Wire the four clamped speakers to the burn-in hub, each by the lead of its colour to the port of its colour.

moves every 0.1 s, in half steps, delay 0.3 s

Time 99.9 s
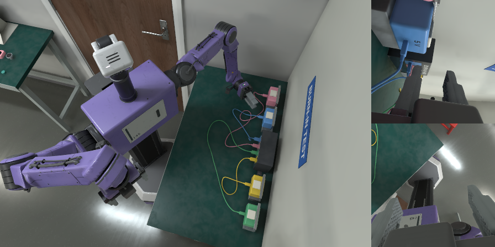C564 R454690296500600499424499436094e381676307 L579812431546500411500400500032e535730483

hold
L494494500
hold
hold
hold
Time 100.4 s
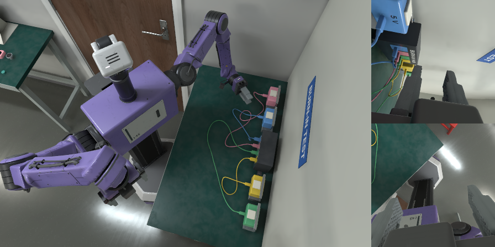C564 R454690296500600499423499436094e381676307 L573804431546500411500400500032e528723486

hold
hold
L498500500
hold
hold
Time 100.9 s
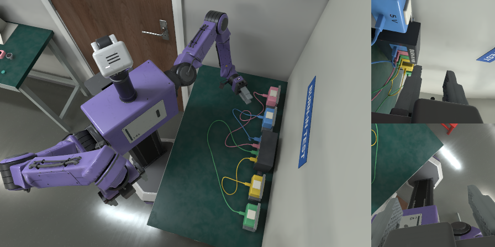C564 R454690296500600499423499436094e381676307 L573804431546500411500400500032e528723486

hold
hold
hold
hold
hold
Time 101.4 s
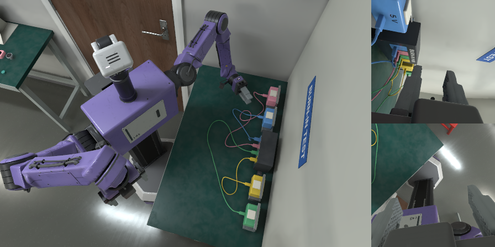C564 R454690296500600499423499436094e381676307 L573804431546500411500400500032e528723486

done
